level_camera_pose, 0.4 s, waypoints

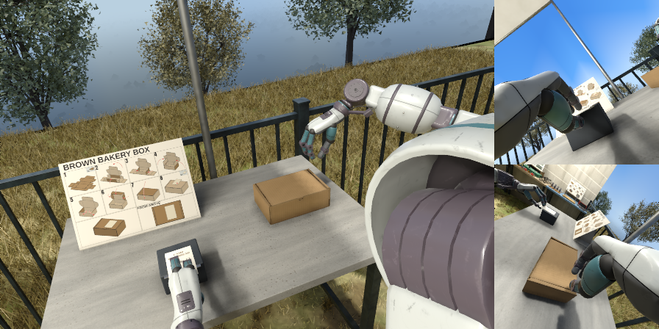R 197 553 1009, -17 98 -3, -97 -18 -17, 14, tips 22 40 153, 30 74 154, 6 75 154. L -226 640 570, -30 50 81, 17 86 -47, 16, tips 21 -38 154, 30 -74 155, 6 -76 155. Base. Camera 722, -5 49 87, 99 10 0
R549638502483598497403482483014t500500500i500500500m500500500 L443660392470550581517586453016t500500500i500500500m500500500 B500500500

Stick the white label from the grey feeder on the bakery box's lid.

L443660392470550581517586453000t500490500i500509500m500508500
